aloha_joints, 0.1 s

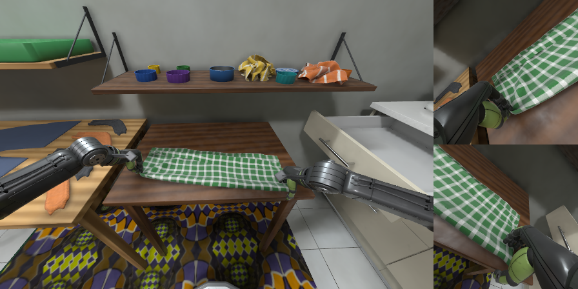R joints 69 69 -78 127 45 -72 68, 443 -264 766, 0 -1 -100, 100 -7 0, 60, tips 15 9 124, 21 84 126, 4 83 125, -13 85 122, -28 87 109. L joints 61 68 -61 108 61 -62 34, 511 325 788, 0 0 -100, -99 11 0, 0, tips 12 -44 122, 21 -51 126, 4 -52 125, -12 -47 122, -27 -49 109. Torso joints 263. Base. Head 0 38. Camera 107 1 1244, 79 0 -62, 0 -100 0
[1.065, 1.194, -1.073, 1.877, 1.061, -1.089, 0.595, 0.00, 0.012, -0.044, 0.122, 0.021, -0.051, 0.126, 0.004, -0.052, 0.125, -0.012, -0.047, 0.122, -0.027, -0.049, 0.109, 1.196, 1.202, -1.367, 2.218, 0.784, -1.253, 1.181, 0.62, 0.015, 0.009, 0.124, 0.021, 0.084, 0.126, 0.004, 0.083, 0.125, -0.013, 0.085, 0.122, -0.028, 0.087, 0.109, 0.263, 0.000, 0.000, 0.000, 0.002, 0.664]

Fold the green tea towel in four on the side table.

[1.065, 1.194, -1.073, 1.877, 1.061, -1.090, 0.595, 0.00, 0.019, -0.070, 0.108, 0.019, -0.033, 0.118, 0.005, -0.044, 0.121, -0.012, -0.048, 0.122, -0.027, -0.050, 0.109, 1.189, 1.202, -1.371, 2.213, 0.782, -1.246, 1.180, 0.63, 0.015, 0.009, 0.124, 0.021, 0.084, 0.125, 0.004, 0.084, 0.125, -0.013, 0.085, 0.122, -0.028, 0.087, 0.109, 0.262, 0.000, 0.000, 0.000, 0.002, 0.662]
